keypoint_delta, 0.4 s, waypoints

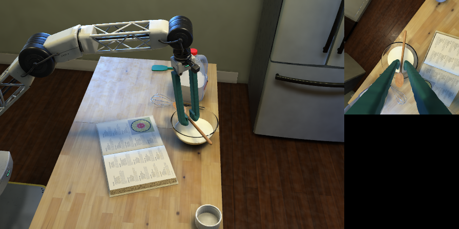R 104 1019 1219, 14 99 7, -87 16 -48, 21. Camera 1128, 2 64 77, 100 -3 0

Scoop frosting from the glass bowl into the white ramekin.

R500500500482504490519497510
